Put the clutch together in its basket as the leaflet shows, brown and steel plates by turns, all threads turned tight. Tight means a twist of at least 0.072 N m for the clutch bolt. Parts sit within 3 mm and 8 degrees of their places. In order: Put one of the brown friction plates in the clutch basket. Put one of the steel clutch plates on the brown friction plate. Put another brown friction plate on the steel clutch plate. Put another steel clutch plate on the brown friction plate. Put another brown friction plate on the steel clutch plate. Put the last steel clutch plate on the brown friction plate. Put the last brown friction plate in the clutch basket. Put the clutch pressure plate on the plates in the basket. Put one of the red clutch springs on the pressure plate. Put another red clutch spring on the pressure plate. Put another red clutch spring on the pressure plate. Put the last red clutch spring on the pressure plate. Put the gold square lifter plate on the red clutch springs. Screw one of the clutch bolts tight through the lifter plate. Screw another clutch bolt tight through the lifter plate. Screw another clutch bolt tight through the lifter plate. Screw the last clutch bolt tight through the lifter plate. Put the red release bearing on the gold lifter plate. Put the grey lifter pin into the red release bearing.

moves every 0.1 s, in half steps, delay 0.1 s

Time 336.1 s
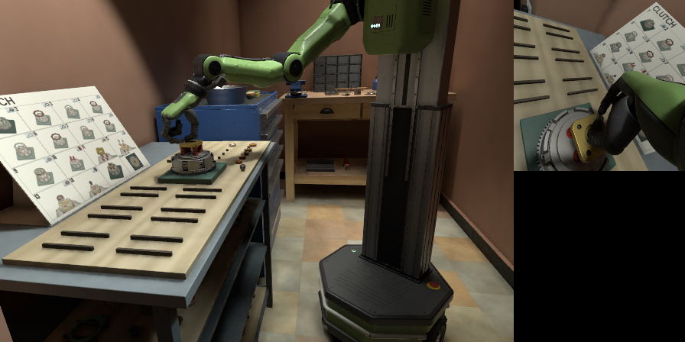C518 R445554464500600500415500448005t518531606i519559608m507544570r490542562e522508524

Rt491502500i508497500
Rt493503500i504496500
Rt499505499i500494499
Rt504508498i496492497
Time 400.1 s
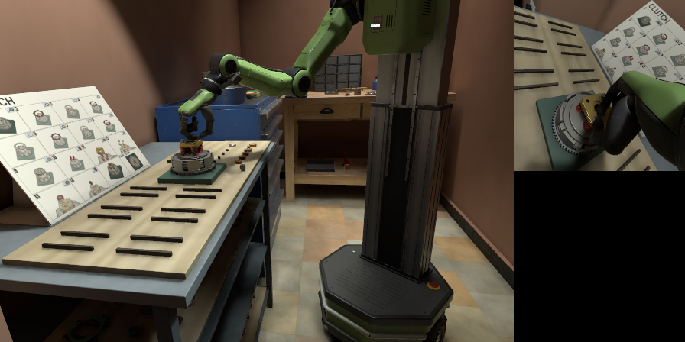C518 R455553471500600500414500449002t519534606i519556608m507545570r490541562e530520531

Rt496499500i504502500
Rt492501500i508499500
Rt490502500i508497500
R500500500t494503500i504496500
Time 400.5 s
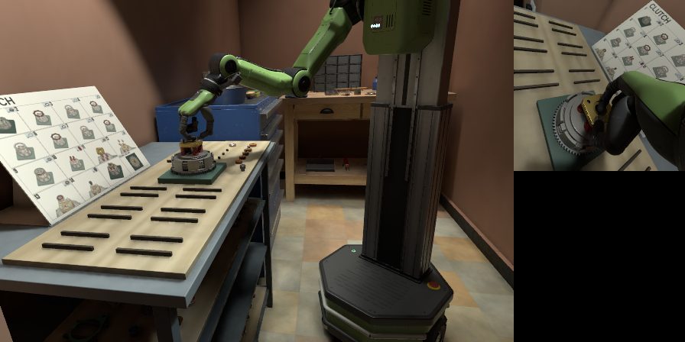C518 R455553471500600500414500449005t516532606i523559608m507545570r490541562e530520531

Rt499505499i499494499
Rt505509498i496491497
Rt507510497i495491496
Rt507508497
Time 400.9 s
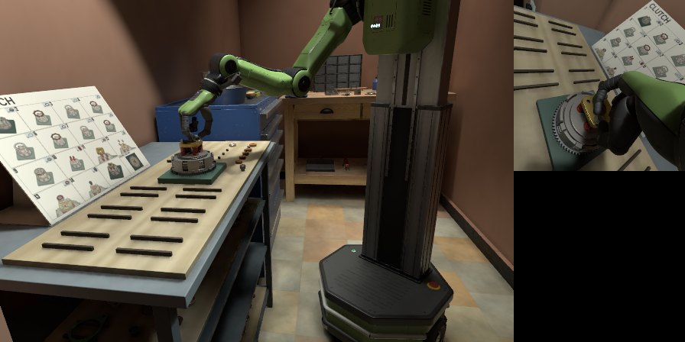C518 R455553471500600500414500449000t510535607i526553607m507545570r490541562e530520531

hold
hold
Rt506508496
hold
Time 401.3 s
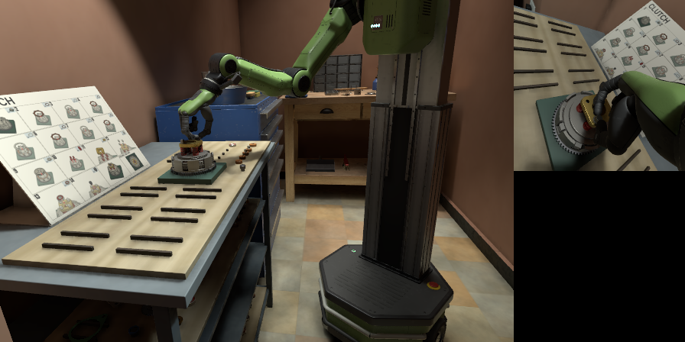C518 R455553471500600500414500449000t513535608i525553608m507545570r490541562e530520531

Ri496493495
Rt505508495
hold
Rt504509495i499493495
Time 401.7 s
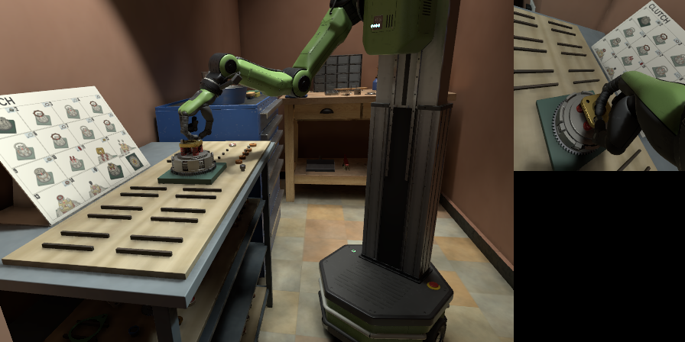C518 R455553471500600500414500449000t515534608i522554609m507545570r490541562e530520531

Rt502507496i500495496
Rt499503498i501500498
Rt498499499i502504499
Rt499498499i501505500
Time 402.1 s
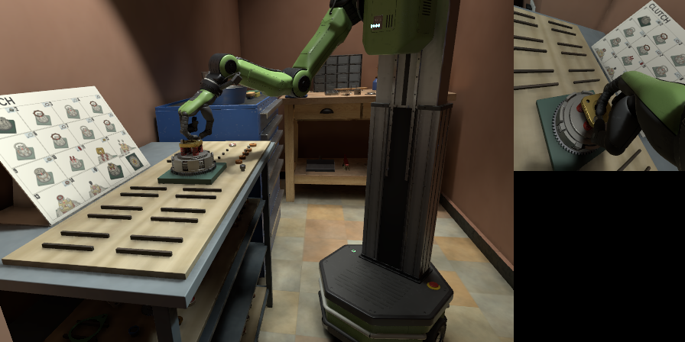C518 R455553471500600500414500449000t516534607i522554608m507545570r490541562e530521531

Ri499504501
Rt502499500i498502501
R498500501t503500500i497501500
Rt499500500i501500500
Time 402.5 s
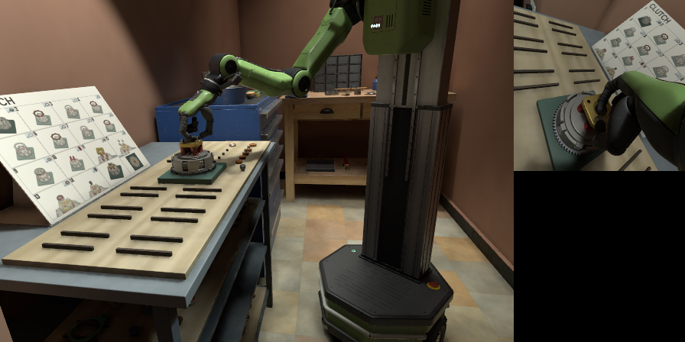C518 R455553471500600500414500449005t515532606i522559608m507545570r490541562e530521531

Rt500499500i499502500m500499502r500500501
Rt501500500i498503500m499499504r500499504
Rr500499504
Rt501505501i498495500
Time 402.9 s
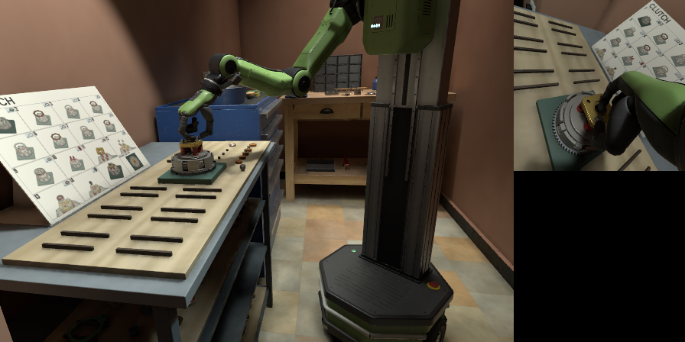C518 R455553471500600500414500449006t516531606i520561608m506544572r490541563e530520531

Rt501500500i499495500
Ri500495500
Ri501494500
hold
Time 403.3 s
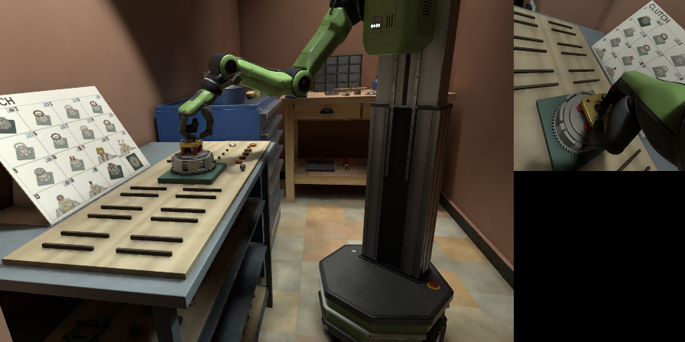C518 R455553471500600500414500449004t517532607i518558608m506544574r490540566e530520531

Ri500499499
Rt500504499i500498498m500500499
Rt501507497i501496496m500500497r500500497
Rt501508497i501494496
Rt501506497m500500497r500500497
Ri501493496m500500497r500500497
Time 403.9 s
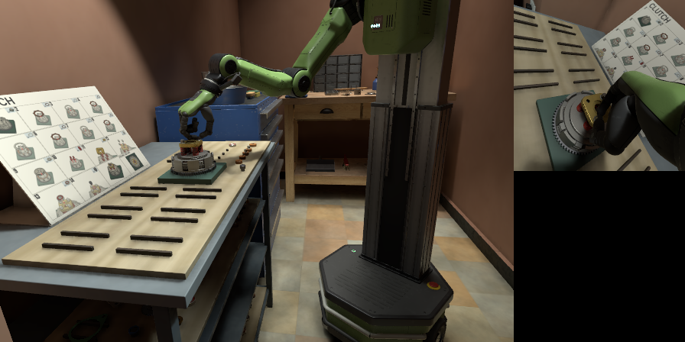C518 R455553471500600500414500449000t518534606i519555608m506544572r490541563e530520531

Rt500505497m500500497
Rm500500497r500500497
hold
Rm500500497r500501497
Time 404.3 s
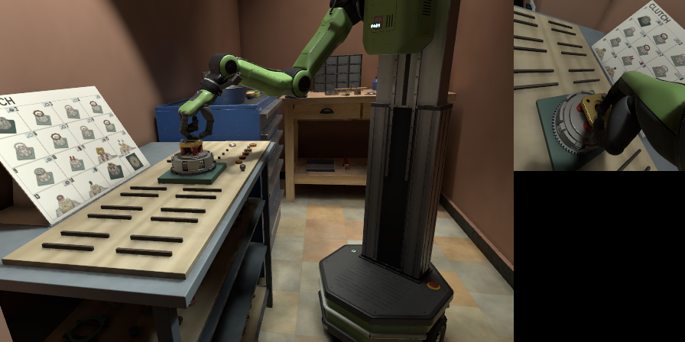C518 R455553471500600500414500449000t518534606i519555608m506544568r490541560e530521531

hold
Rm500500497r500501498
hold
hold
Rm500501499r500501499
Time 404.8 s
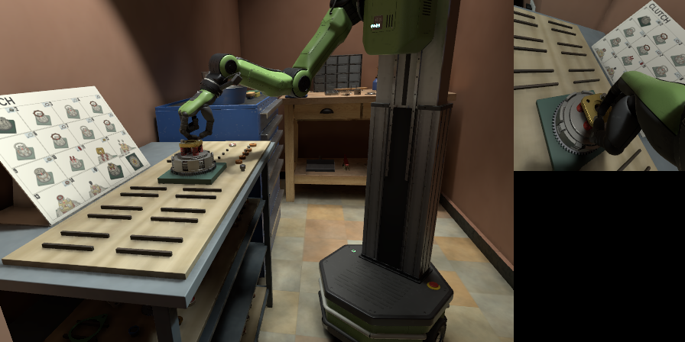C518 R455553471500600500414500449000t518534606i519555608m506544564r490542557e530521531

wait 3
Rt501506497i501495497m500500501r500500501
Rt500499500i500503500m500500502r500499502
Rt500498500i501505500m500500503
Rt497498500i503504500r500499502
Rt494500499i506501500m500500502r500500502
Rt492502500i508497500m500500502r500500502
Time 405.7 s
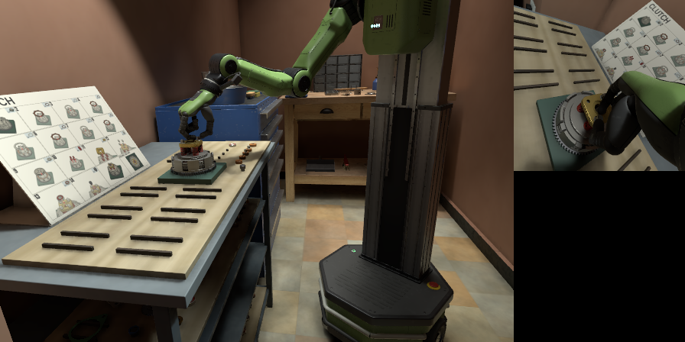C518 R455553471500600500414500449005t517532606i520559608m506545566r490542558e530521531

Rt493503500i505496500r500500502
Rt498504499i501495499m500500502
Rt503507498i496492497
Rt506510497i494490496r500500501
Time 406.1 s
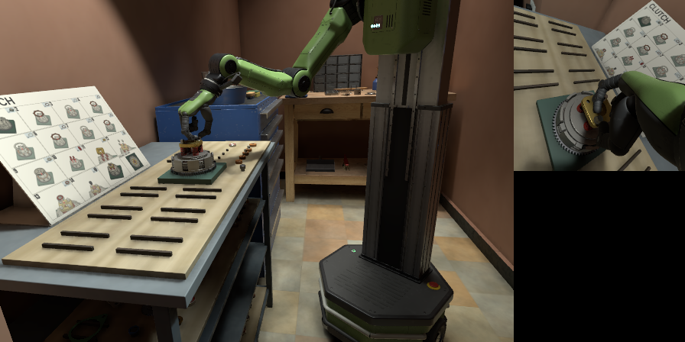C518 R455553471500600500414500449000t509535606i527555608m506545568r490542560e530520531

Rt508508498
hold
Rt508507496i498493495
Ri498493495m500500501
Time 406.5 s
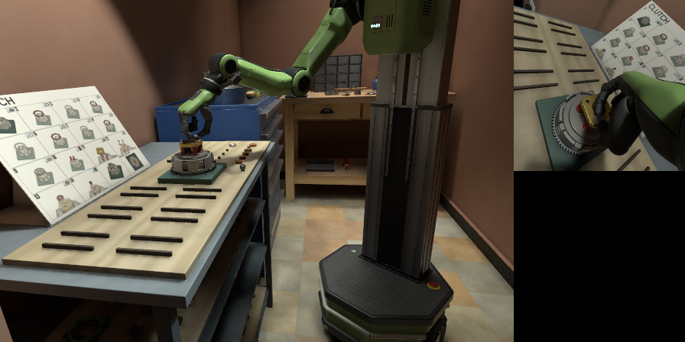C518 R455553471500600500414500449000t511535607i524553609m506545569r490542561e530520531

Rt508508495i497493495
Ri496493495
Rt508509495r500500501
hold
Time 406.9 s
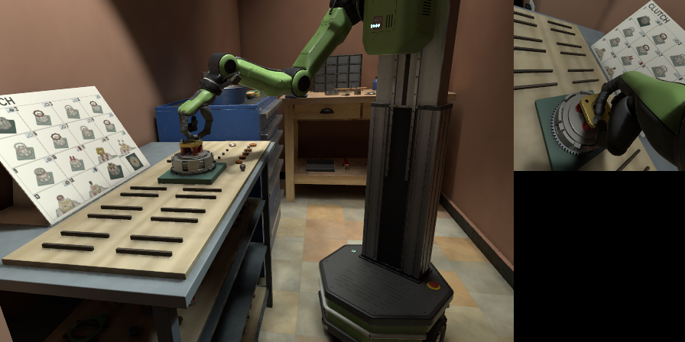C518 R454553472500600500414500449000t514534607i523554609m506545570r490542561e530520531

Ri498492495
Rt503500499i497501500
Rt503499499i498504500
Rt502498499i500505499
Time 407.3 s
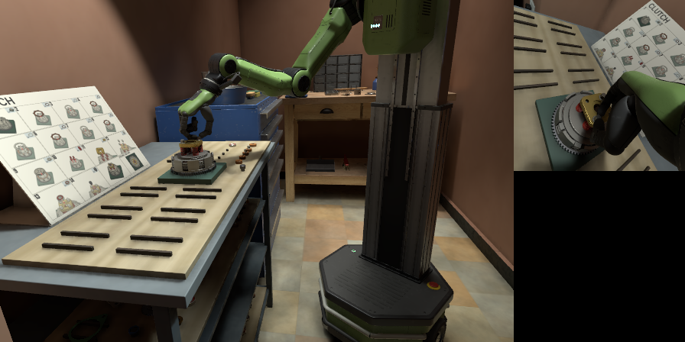C518 R455553471500600500414500449001t518534607i519554609m506545570r490542562e530520531

Rt499498499i501504499
Rt494500500i504501500
Rt491501500i508498500
Rt491502500i508497500
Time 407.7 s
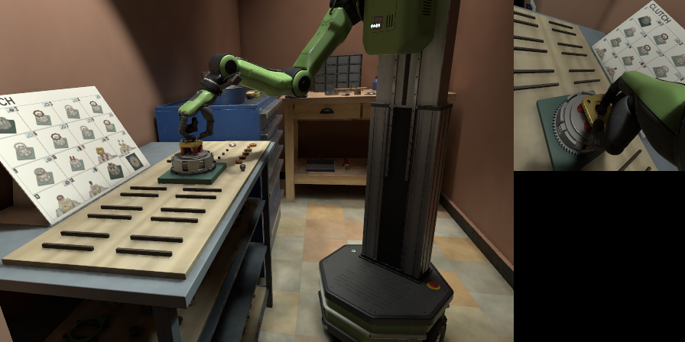C518 R455553471500600500414500449005t517532606i520559608m506545570r490542562e530520531

Rt495503500i503496500
Rt501506499i498493498
Rt506509497i495491496
Rt507510497i495491496
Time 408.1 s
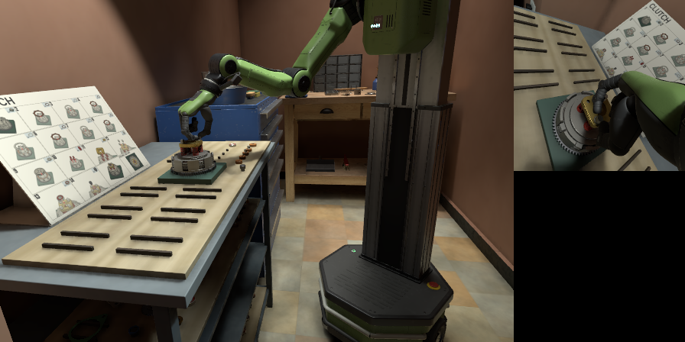C518 R455553471500600500414500449000t509535606i526554608m506545570r490542562e530520531

Rt507507498
Rt507507497
Rt507507496
Rt508508495
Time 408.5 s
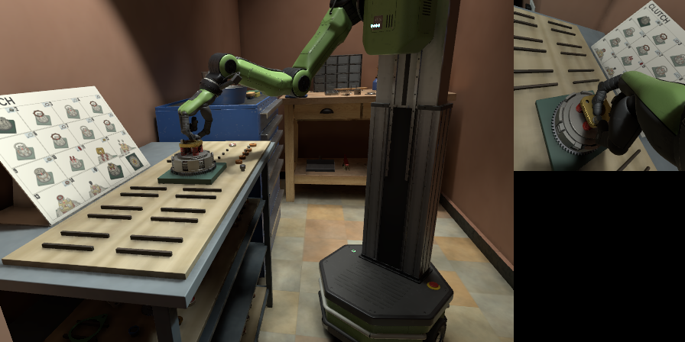C518 R455553471500600500414500449000t511536607i526552608m506545570r490542562e530520531

Rt508508495i495494495
Rt508509495
hold
Rt506510494
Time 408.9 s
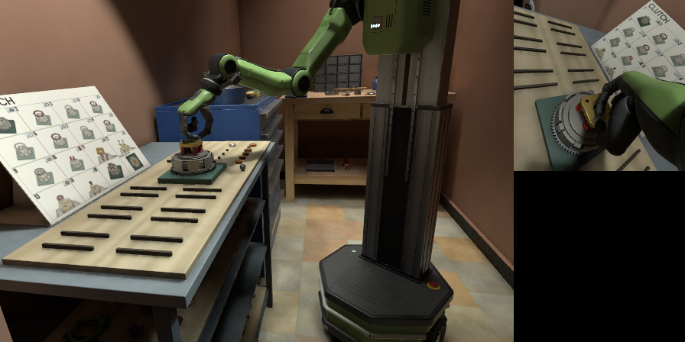C518 R455553471500600500414500449000t515534607i522554609m506545570r490542562e530520531

Rt505510495i500492495
Rt502499499i498503499
Rt502498499i498506499
Rt501498500
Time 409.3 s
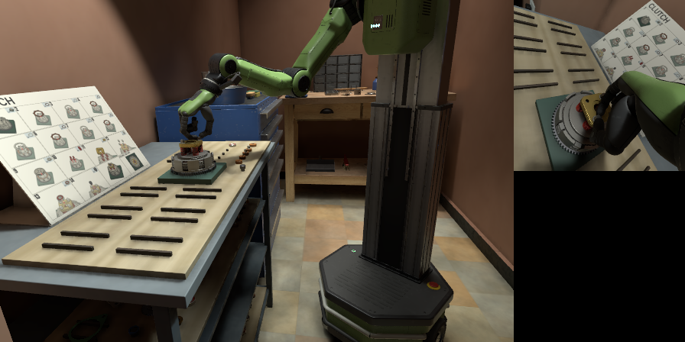C518 R455553471500600500414500449001t518534606i520555608m506545570r490542562e530520531

Rt497499500i503503501
Rt492501500i507499500
Rt490502500i508497500
Rt493503500i505496500
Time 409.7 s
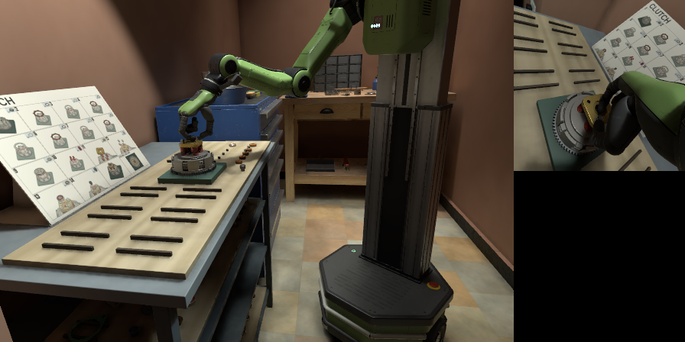C518 R455553471500600500414500449005t515532606i522560608m506545570r490542562e530520531

Rt499504499i500494499
Rt504508498i496491497
Rt507510497i495490496
Rt507507498i496493497
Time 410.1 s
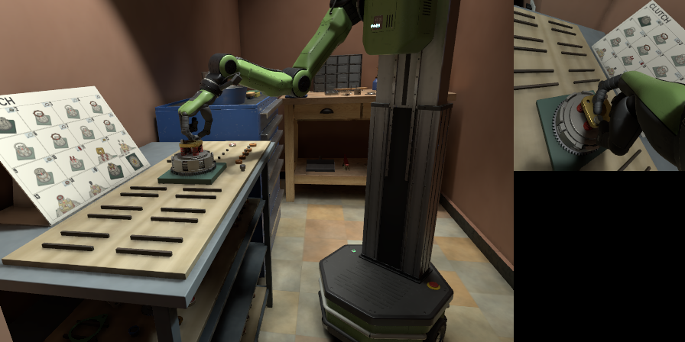C518 R455553471500600500414500449000t510536606i526553607m506545570r490542562e530520531

Rt507507497
Rt507507496i495493495
Rt508508495
Ri497493495
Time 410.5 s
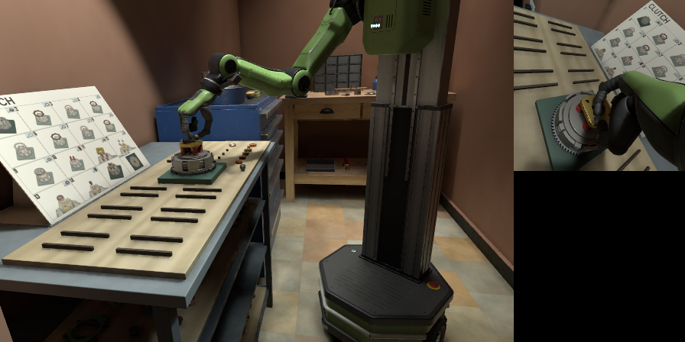C518 R455553471500600500414500449000t512535607i524553609m506545570r490542562e530520531

Rt506509495i499493495
Rt506510495
hold
hold
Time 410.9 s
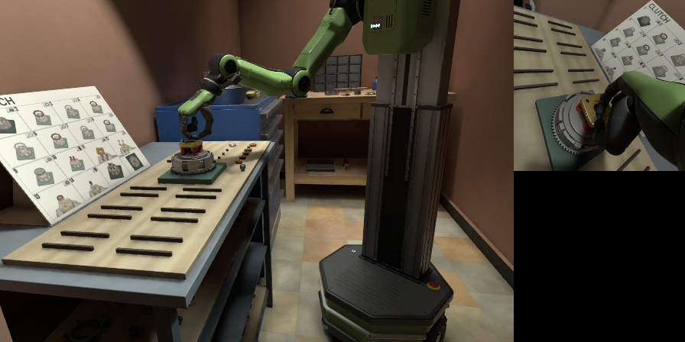C518 R455553471500600500414500449000t517534607i520554609m506545570r490542562e530520531

Rt502500499i499501499
Rt502499499i498505500
Rt502498499i499505500
Rt498498500i501503500
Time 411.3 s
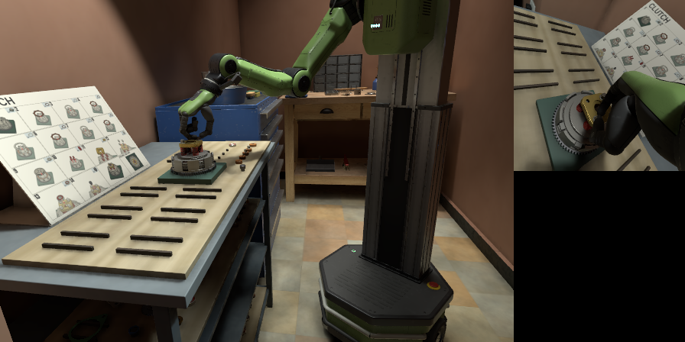C518 R455553471500600500414500449002t519534606i519556608m506545570r490542562e530520531

Rt494500500i506500500
Rt490501500i508498500
Rt491502500i507497500
Rt496503500i502496499
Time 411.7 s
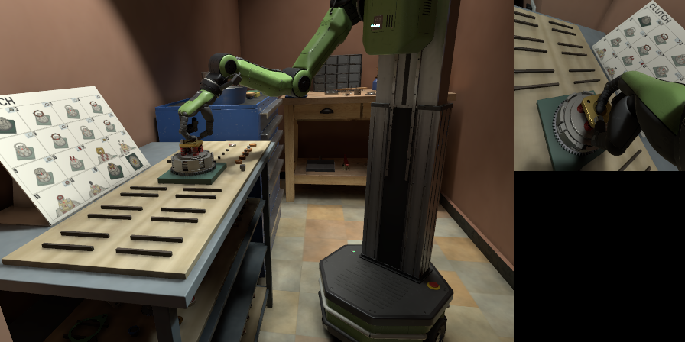C518 R455553471500600500414500449004t513533606i524558609m506545570r490542562e530520531

Rt503507498i498493497
Rt507510497i495490496
Rt508508498i495492497
hold
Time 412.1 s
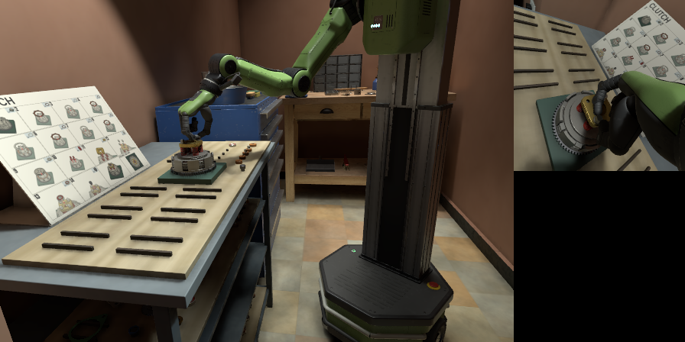C518 R455553471500600500414500449000t510536606i526552607m506545570r490542562e530520531

Rt507507496
Rt507508495
hold
Rt506509495i498493495
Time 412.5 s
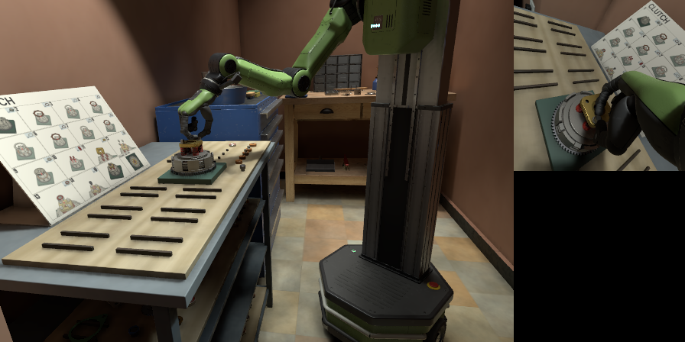C518 R455553471500600500414500449000t514535607i523554609m506545570r490542562e530520531

hold
Rt506510494
hold
Rt502500499i497501500
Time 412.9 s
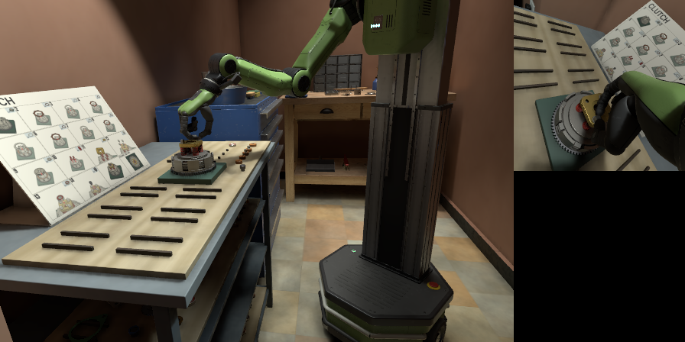C518 R455553471500600500414500449000t516534607i521554609m506545570r490542562e530520531

Rt502499499i497504500
Rt502498499i497505499
Rt500498499i500504499
Rt496499500i504502500
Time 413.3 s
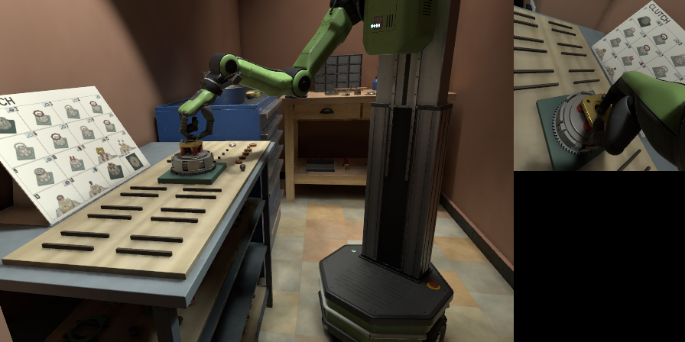C518 R455553471500600500414500449003t519533606i518558608m506545570r490542562e530520531

Rt492501500i508499500
Rt491502500i508497500
Rt494503500i504496500
Rt500505500i499494499
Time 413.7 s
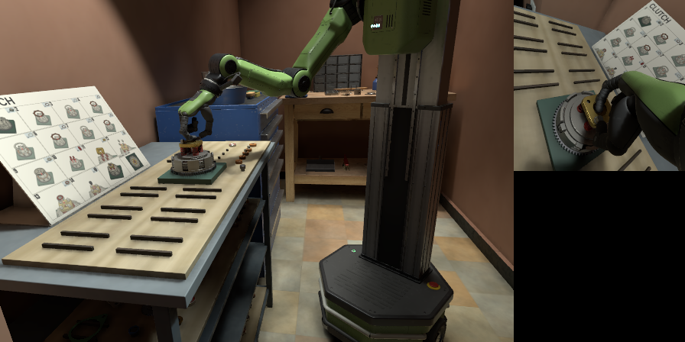C518 R455553471500600500414500449003t511533606i526558608m506545570r490542562e530520531

Rt505508498i495491497
Rt507510497i495490496
Rt507507497i496493496
hold
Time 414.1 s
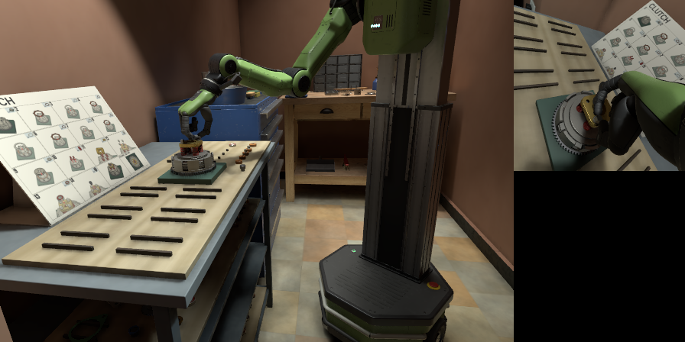C518 R455553471500600500414500449000t510536606i525552608m506545570r490542562e530520531

Rt508507496
hold
Rt508509495
Rt507509495i497493495
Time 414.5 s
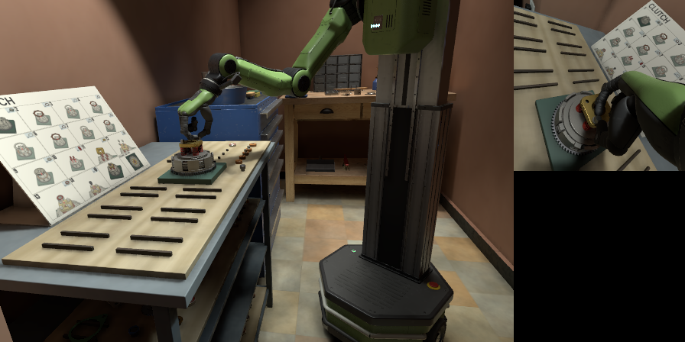C518 R454553471500600500414500449000t513535607i523553609m506545570r490542562e530520531

Rt507509495
hold
Rt505510495
Rt502500499i499502499
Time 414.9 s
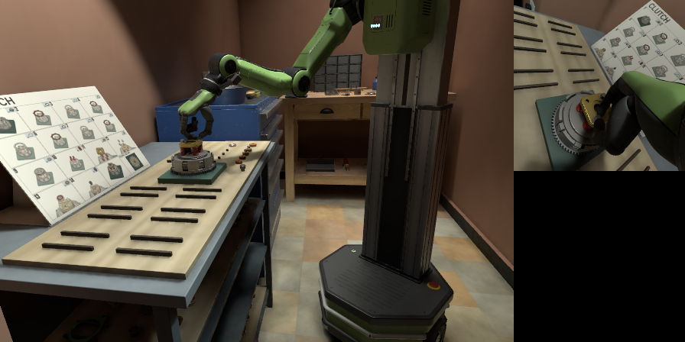C518 R455553471500600500414500449000t517534607i519554609m506545570r490542562e530520531

Rt502498499i499505500
hold
Rt498498500i503503500
Rt493500500i506500500
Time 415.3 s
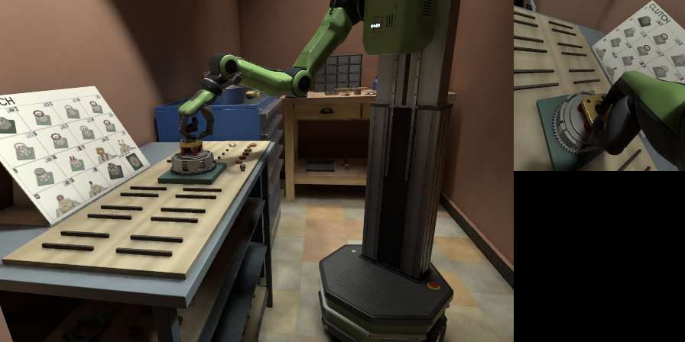C518 R455553471500600500414500449004t519533606i518558608m506545570r490542562e530520531

Rt490502500i508498499
Ri506496500
Rt498504499i502495499
Rt504507499i497492498
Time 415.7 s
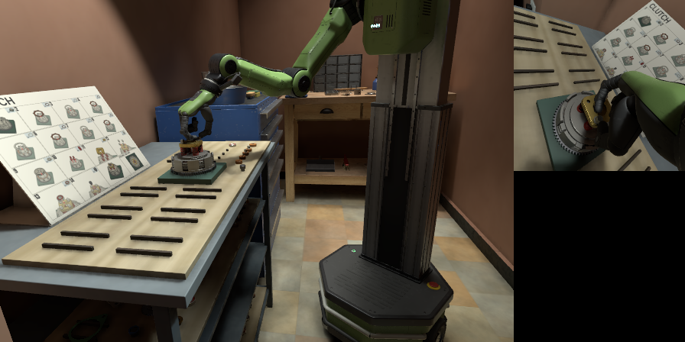C518 R455553471500600500414500449002t510534606i527557608m506545570r490542562e530520531

Rt506510497i494490496
Rt507508498
Ri496493496
Rt507508496
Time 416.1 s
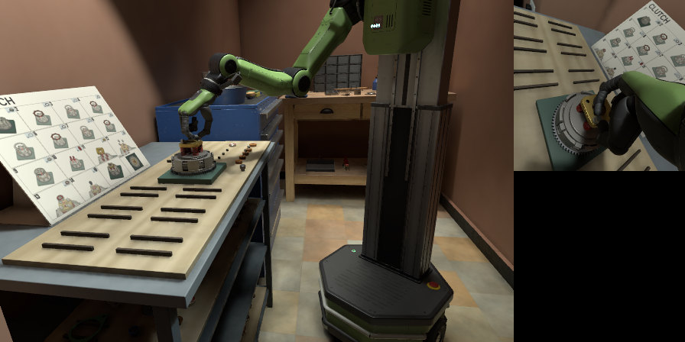C518 R455553471500600500414500449000t511536607i524553609m506545570r490542562e530520531

Rt507508495
Rt507508495
Rt507509495
Ri497493495
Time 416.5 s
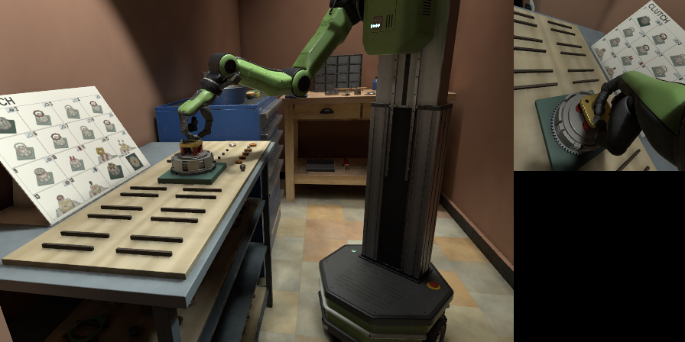C518 R454553471500600500414500449000t514534607i524553609m506545570r490542562e530520531

Rt506510495
hold
Rt502500499i498501499
Rt502499499i498504499
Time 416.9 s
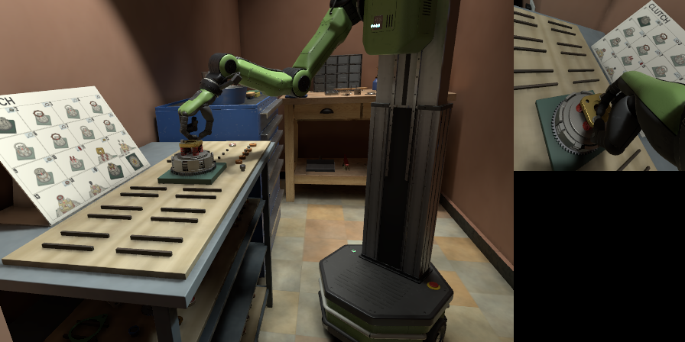C518 R455553471500600500414500449000t517534607i520554609m506545570r490542562e530520531

Rt502498499i498505499
Rt500498499i501504500
Rt495499500i505501500
Rt491501500i508498500
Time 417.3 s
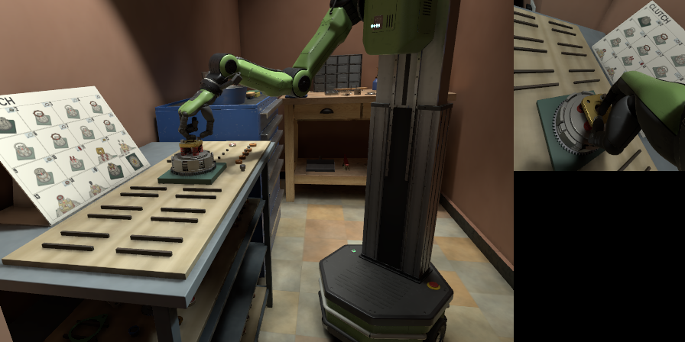C518 R455553471500600500414500449005t519532605i518559608m506545570r490542562e530520531

Rt491502500i507497500
Rt495503500i503496500
Rt501506499i498493498
Rt506509498i495491497
